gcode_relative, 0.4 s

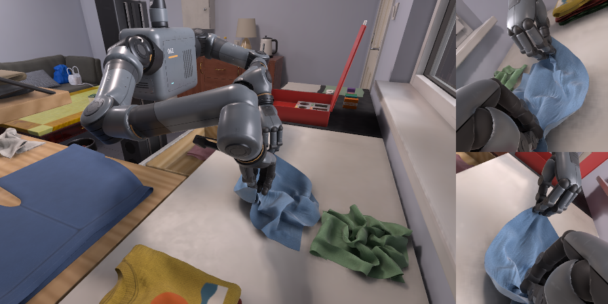R 546 -400 841, 0 3 -100, 16 99 2, 0, tips 15 52 118, 24 53 123, 6 58 125, -13 51 121. L 524 -206 846, 3 -6 -100, -61 79 -7, 0, tips 16 -51 119, 24 -56 124, 6 -58 125, -13 -52 121. Base. Camera 670 -877 1199, -32 82 -47, 93 37 0

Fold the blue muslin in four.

T1 G91 G1 X0.6 Y28.6 Z22.2 A0.3 B-0.1 C-3.9 S0.0
T1 M100 (thumb) -0.7 1.1 0.6
T2 G91 G1 X7.0 Y30.6 Z22.9 A-0.1 B0.3 C1.3 S0.0
